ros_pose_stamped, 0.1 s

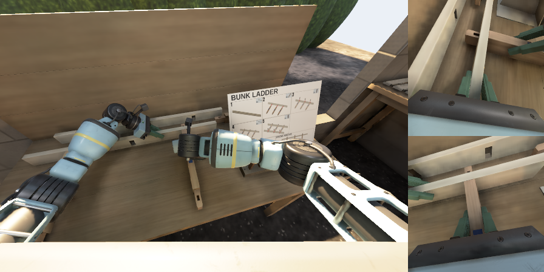R 581 80 40, 65 16 -74, 24 -97 0, 26. L 638 210 41, 18 -66 -73, -97 -26 0, 22. Base. Head 0 48. Camera 182 0 532, 67 0 -74, 0 -100 0
right_pose: {position: {x: 0.5813, y: 0.0797, z: 0.0396}, orientation: {x: -0.926, y: -0.116, z: -0.356, w: 0.043}}
right_gripper: {position: 0.0257}
left_pose: {position: {x: 0.6376, y: 0.2104, z: 0.0410}, orientation: {x: 0.737, y: -0.568, z: 0.290, w: 0.222}}
left_gripper: {position: 0.0218}
base: {forward: 0.0000, left: 0.0000, turn_left: 0.000}
head: {pan: -0.002, tilt: 0.839}

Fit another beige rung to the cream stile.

right_pose: {position: {x: 0.5823, y: 0.0796, z: 0.0396}, orientation: {x: -0.926, y: -0.116, z: -0.357, w: 0.044}}
right_gripper: {position: 0.0003}
left_pose: {position: {x: 0.6377, y: 0.2104, z: 0.0400}, orientation: {x: 0.737, y: -0.569, z: 0.289, w: 0.222}}
left_gripper: {position: 0.0418}
base: {forward: -0.0001, left: 0.0002, turn_left: 0.000}
head: {pan: -0.003, tilt: 0.839}
